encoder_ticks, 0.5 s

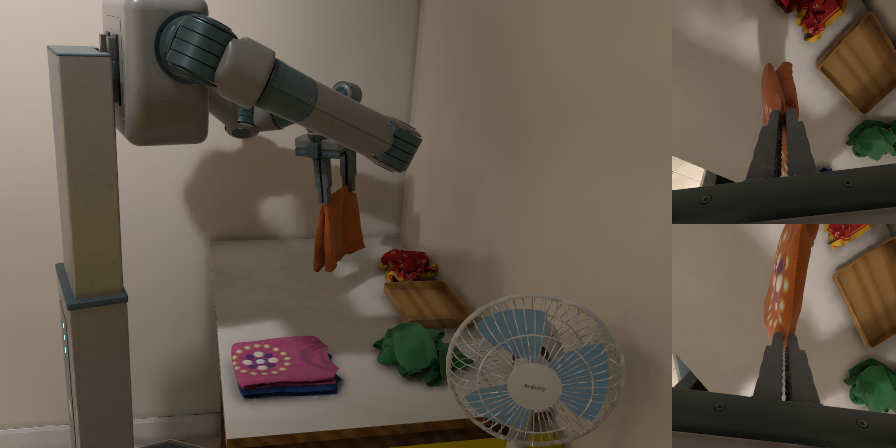R joints 65 13 -84 114 60 -101 62, 482 31 1063, 13 -1 -99, 56 -82 8, 5. L joints 49 27 -49 98 65 -101 89, 600 115 1062, -4 -24 -97, 58 -80 17, 7. Torso joints 938. Base. Camera -277 -1428 1539, 45 83 -32, 88 -46 5
2790,2191,1090,3340,2730,898,2751,5,2611,2355,1488,3166,2792,901,3066,7,938,0,0,2048

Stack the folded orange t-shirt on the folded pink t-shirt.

2790,2192,1090,3339,2730,899,2750,0,2612,2354,1487,3164,2791,901,3064,1,938,-15,47,1884
